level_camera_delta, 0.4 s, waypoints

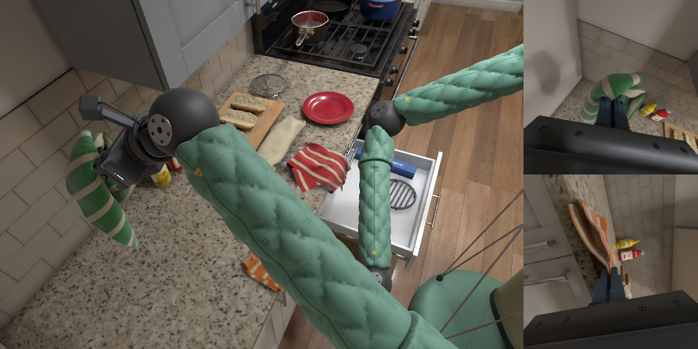R 38 901 445, -89 10 45, -9 -100 4, 4. L -291 384 361, -82 53 20, 23 -1 97, 4. Base. Camera 1366, -6 76 64, 100 8 0

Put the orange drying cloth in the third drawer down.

R526377506480483454497 L500500500500500500497 B500500500
